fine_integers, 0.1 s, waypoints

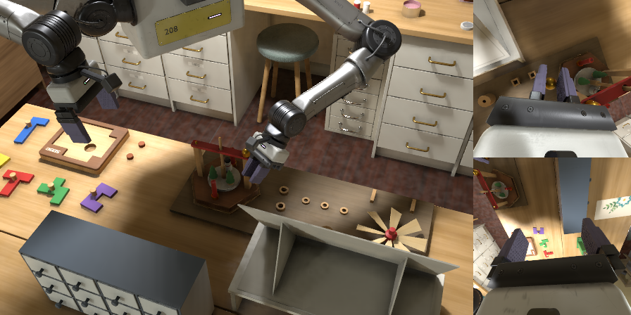R 389 -343 525, 18 12 -98, 66 -75 3, 94. L 392 -12 179, 10 -66 -75, -99 -15 0, 21. Base. Camera 1169 -419 1149, -63 30 -72, 47 88 -5
38936,-34305,52538,-28750,-10997,-3258,9400,39207,-1177,17909,19465,-16809,7402,2109,0,0,0

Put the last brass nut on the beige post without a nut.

38927,-34309,52509,-28752,-11000,-3262,9400,34857,-3468,20416,18205,-17718,6960,1630,27,26,2
